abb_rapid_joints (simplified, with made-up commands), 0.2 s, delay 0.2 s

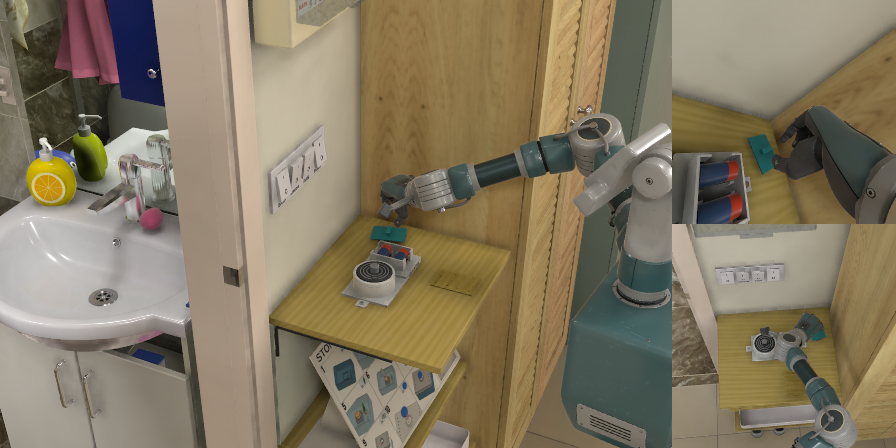R joints 109 51 -126 89 -141 58 -95, 688 -363 79, 24 -28 -93, 86 -38 33, 11, tips 15 28 124, 15 65 125, 7 44 74, -10 40 66, -21 39 60. Torso joints 626. Base. Camera -216 1143 1155, 49 -69 -53, -82 -57 -1
MoveAbsJ [108.9,51.5,-126.1,89.4,-140.9,58.1,-95.0], v10, fine, tool0;
g_MoveTo 11.4;
Set_thumb [15.1,28.1,124.3];
Set_index [15.4,65.3,125.2];
Set_middle [6.7,43.6,74.1];
Set_ring [-10.1,40.2,66.1];
Set_little [-21.1,39.1,59.8];
Set_torso [626.5];
Set_base [0.0,0.0,0.0];

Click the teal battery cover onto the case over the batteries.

MoveAbsJ [106.6,54.6,-123.6,82.9,-131.8,39.0,-137.7], v150, fine, tool0;
g_MoveTo 11.5;
Set_thumb [15.0,27.6,124.3];
Set_index [15.3,65.4,125.2];
Set_middle [6.7,43.7,74.3];
Set_ring [-10.2,39.9,66.1];
Set_little [-20.9,39.1,59.7];
